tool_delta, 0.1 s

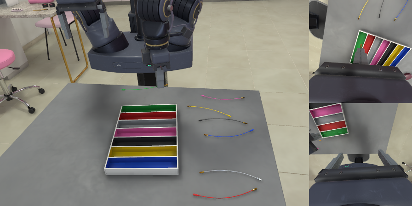R -224 246 728, 0 100 0, -99 0 13, 110. L -15 390 650, 0 100 0, 17 0 -99, 0. Camera 508, -5 58 81, 100 8 0

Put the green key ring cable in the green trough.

L499500509500500497500
